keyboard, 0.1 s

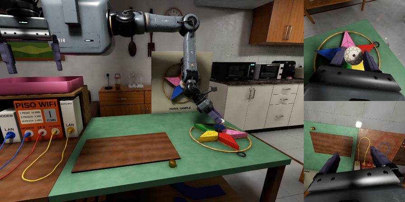R -316 18 408, 6 100 -2, -88 5 -48, 94. L 349 290 701, 67 67 -31, -43 1 -90, 55. Base. Camera 396, 0 27 96, 100 0 0

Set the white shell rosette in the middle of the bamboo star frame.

L> d2 f7 w1 x8
